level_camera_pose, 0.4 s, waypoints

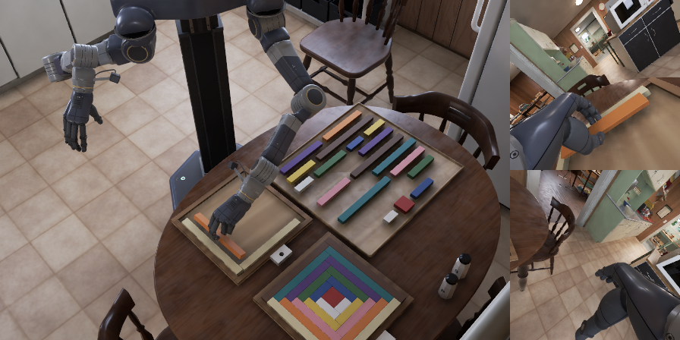R -556 1170 1152, 0 100 0, -28 0 -96, 96, tips 15 -12 123, 21 106 124, 4 106 125, -13 107 122, -28 104 102. L -173 1387 928, -26 94 -24, 69 35 63, 19, tips 15 -30 124, 23 -64 125, 6 -64 125, -10 -43 56, -22 -42 51. Base. Camera 1434, -4 76 65, 100 5 0
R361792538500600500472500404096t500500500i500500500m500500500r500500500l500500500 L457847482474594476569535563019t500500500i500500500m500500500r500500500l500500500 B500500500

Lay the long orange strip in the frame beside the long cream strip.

R361793538500600500471500404096 L456850481474594476570535563017t500501500i500499500m500499500r500501500l501500500
